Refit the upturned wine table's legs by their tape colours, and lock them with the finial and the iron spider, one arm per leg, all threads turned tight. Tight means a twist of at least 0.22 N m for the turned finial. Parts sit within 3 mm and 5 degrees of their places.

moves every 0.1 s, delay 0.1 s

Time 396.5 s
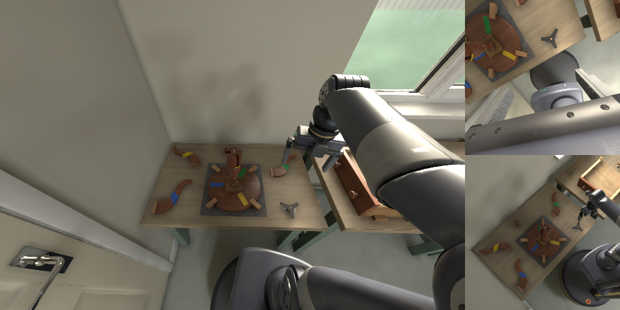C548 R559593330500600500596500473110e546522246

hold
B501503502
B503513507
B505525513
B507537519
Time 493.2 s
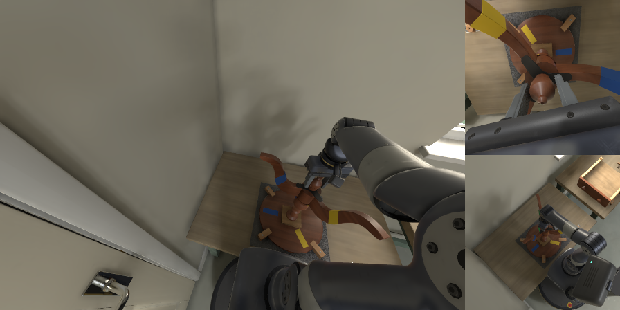C548 R573620321500600500401500489045e546527248

R500500500500446500500
R501499500500447500500
R501499500500446500500
R500500499500446500500
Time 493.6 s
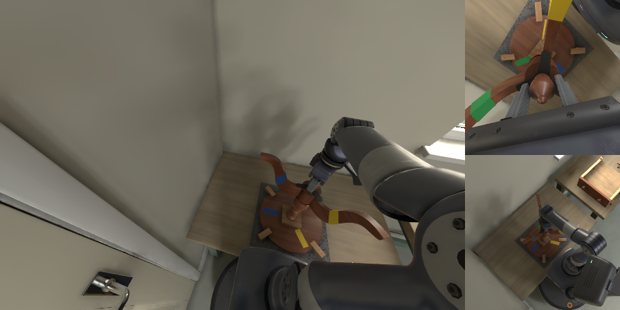C548 R573620321501600500439500420045e546527248

R500500499500446501500
R500500500500446501500
R501500500500446500500
R501500500500446500500
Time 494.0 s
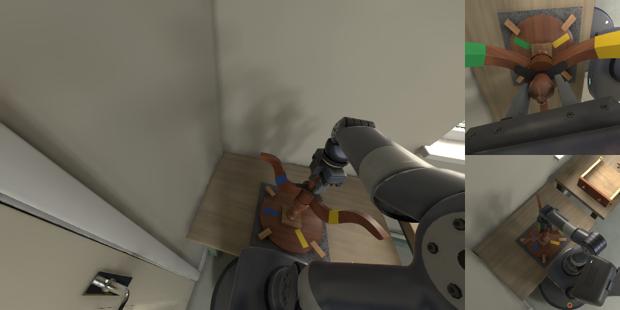C548 R573620321500600500517500401045e546527248

R500500500500447500500
R500500500500446500500
R500499499500446500500
R501499499500446500500
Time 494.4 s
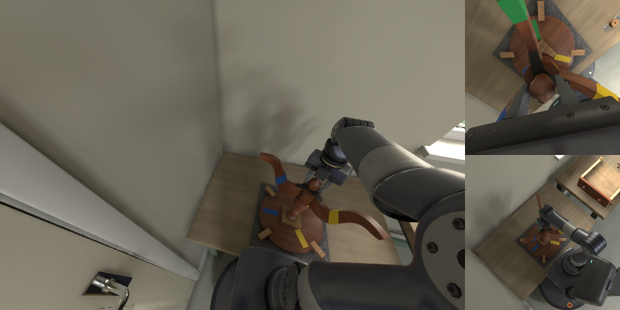C548 R573620321500600500583500445045e546527248

R501500500500446500500
R500500500500446500500
R500500500500446500500
R500500500500446500500
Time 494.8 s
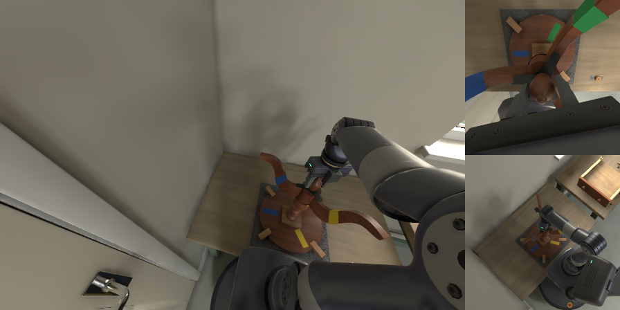C548 R573620321500600500597500523045e546527248

R500500500499447500500
R500500499500447500500
R501500499500446500500
R501499500500446500500
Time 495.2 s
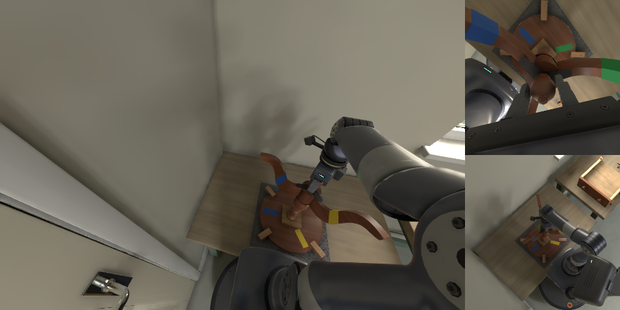C548 R573620321500600500550500586045e546527248

R500500500500446500500
R500500500500447500500
R501500500500446500500
R501500500500446501500
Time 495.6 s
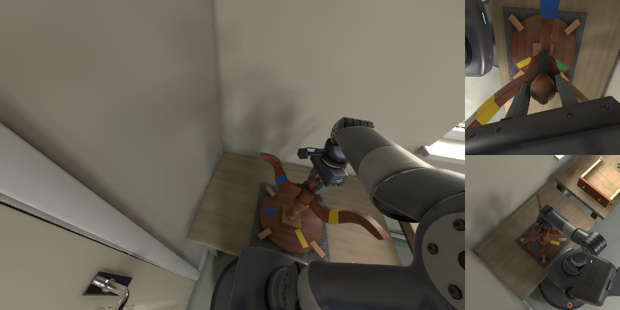C548 R573620321501600500471500596045e546527248

R500500499500451501487
R500499499500470500500
hold
hold
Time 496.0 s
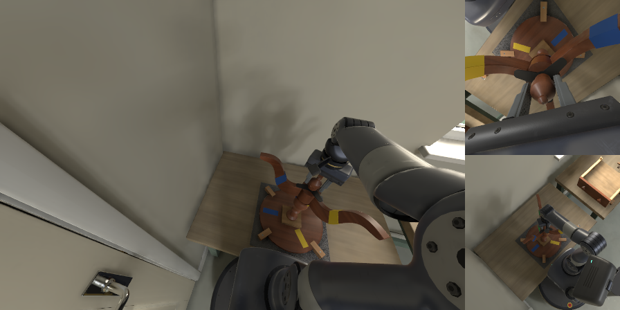C548 R573620321500600500424500565037e546527248

hold
R501500499500500500492
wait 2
R501500500500523500500
R501500500500546500500
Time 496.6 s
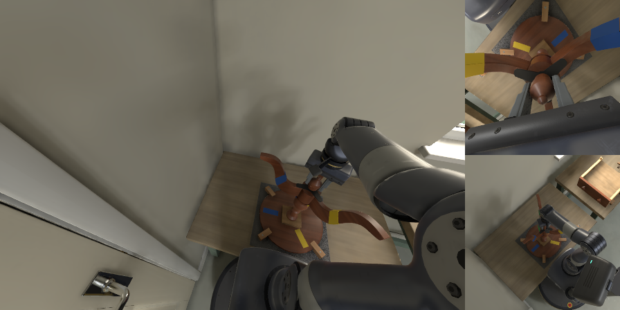C548 R573620321500600500432500574037e546527248

R501500499500554499500
R501500499500553499500
R501500499500554500500
R501500499500554500500
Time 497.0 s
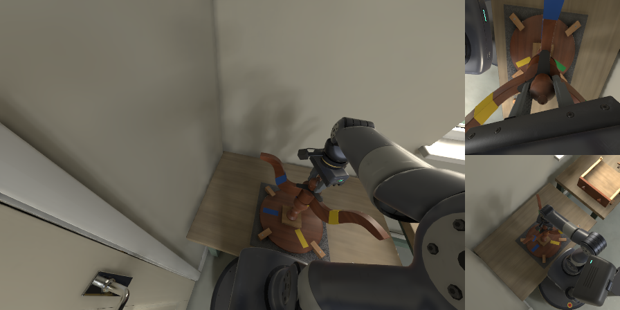C548 R573620321500600500507500600037e546527248

R501499499500554500500
R501499499500555500500
R501499499500555500500
R501499499500553500500
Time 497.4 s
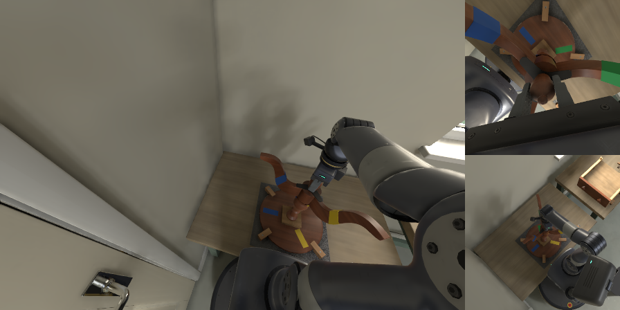C548 R573620321500600500578500563037e546527248

R501499499500554500500
R501499499500555500500
R501499498500554500500
R500499498500555500500
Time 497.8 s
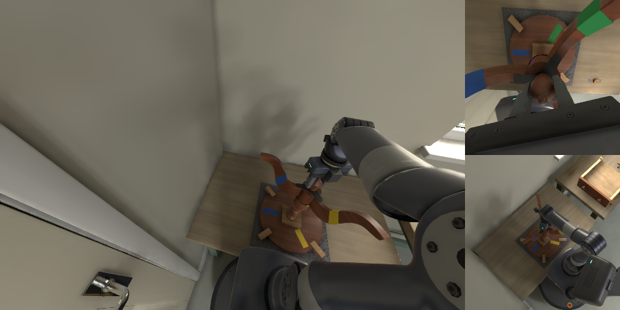C548 R573620322500600500599500487037e546527248

R500499498499555500500
R500499498499554500500
R500499499500554500500
R500499499500555500500
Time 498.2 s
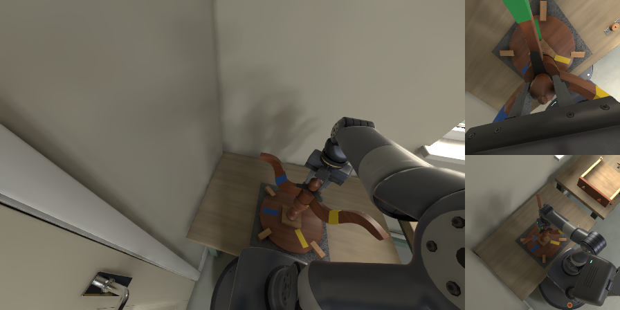C548 R573621321500600500559500419037e546527248

R500499499500555500500
R500499499500554500500
R500499499500554500500
R500499499500554500500
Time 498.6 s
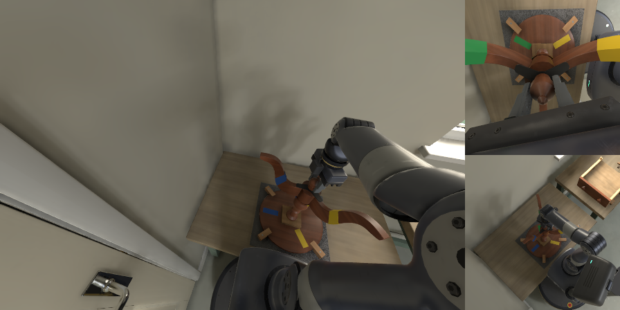C548 R573621321500600500481500402037e546527248

R500499499500555500500
R500499499499553500500
R500499499499554500500
R500499499500554500500
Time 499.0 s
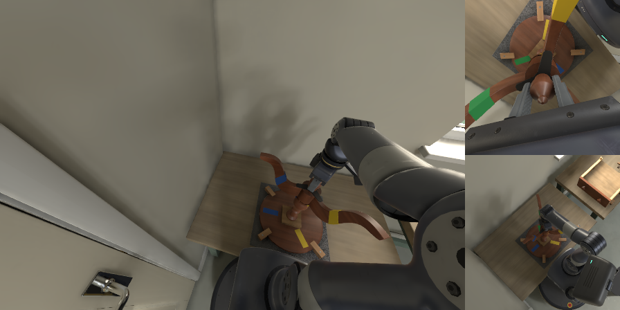C548 R573621321500600500415500447037e546527248

R500499499500554500500
R500499500500551500510
R500499500500532500507
R500499499500507500500
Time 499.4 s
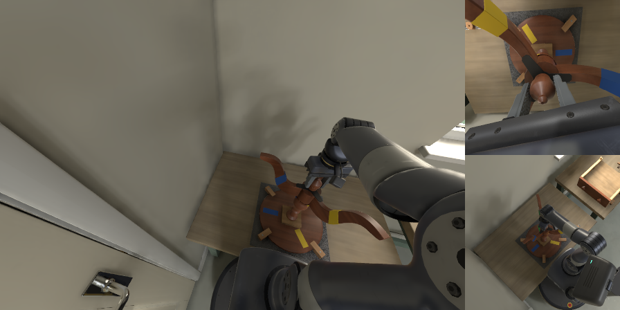C548 R573620321500600500401500512044e546527248

R501499499500478500500
R501500500500455500500
R500500500500446500500
R500500500500445500500
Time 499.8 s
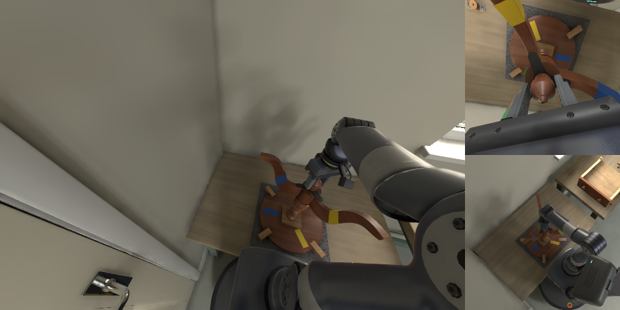C548 R573620321500600500409500459044e546527248

R500500499500445500500
R501500500500445500500
R501499500500444500500
R500499500500445500500
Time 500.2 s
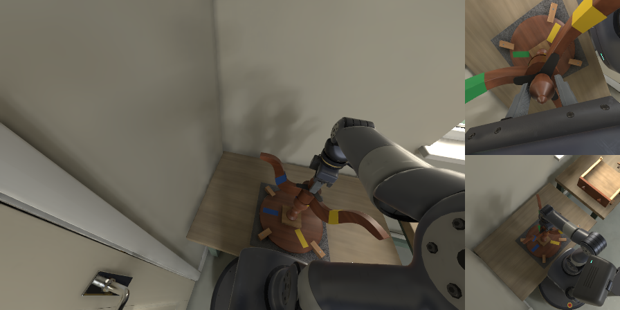C548 R573620321500600500469500405044e546527248

R500500499500444500500
R500500499500445500500
R501500500500445501500
R501500500499446501500
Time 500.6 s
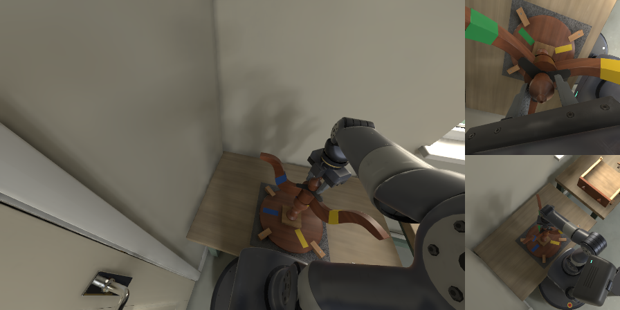C548 R573620321500600500550500413044e546527248

R500500500500445500500
R500500500500445500500
R500500499500445500500
R500500500500445500500
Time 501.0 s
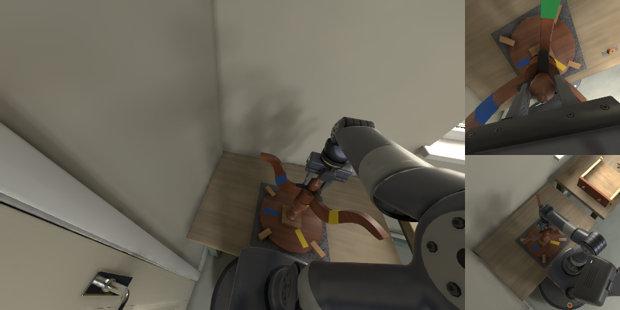C548 R573620321500600500598500480044e546527248

R500499500500446500500
R501499500500444500500
R501500499500444500500
R500500499500446500500
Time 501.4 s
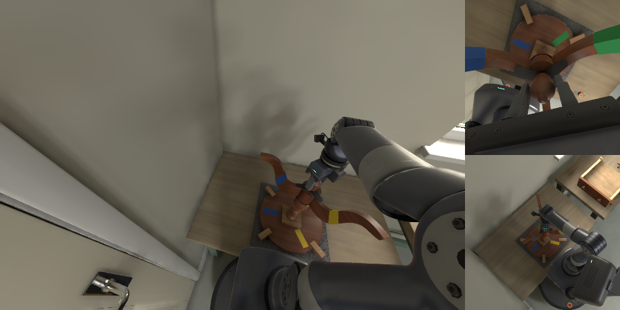C548 R573620321500600500581500558044e546527248

R500500500500444500500
R501500500500445500500
R501500500500445500500
R500499500500444500500
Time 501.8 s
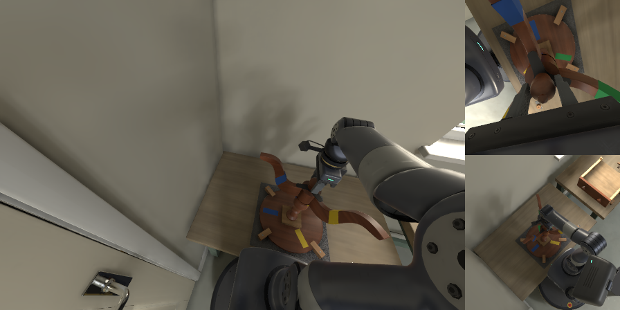C548 R573620321501600500511500599044e546527248

R500499500500445500500
R500500499500446500500
R501500499500445500500
R501500500500448500488
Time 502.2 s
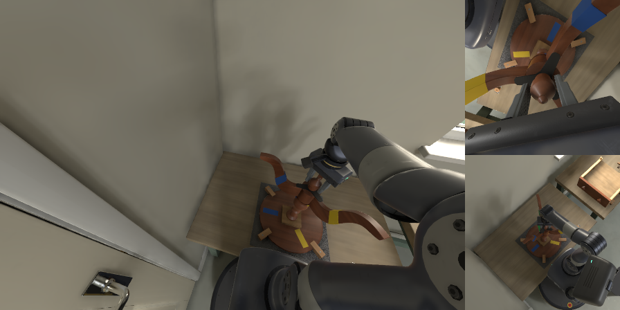C548 R573620321501600500433500575044e546527248

R500500500500469500500
hold
hold
R500500499499500500500
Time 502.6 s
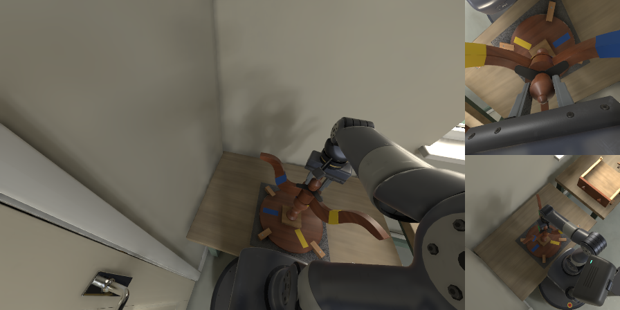C548 R573620321501600500416500554037e546527248

R500500499499500500493
hold
R500500499500500500500
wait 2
R500500499500523500500
R500500499500546500500
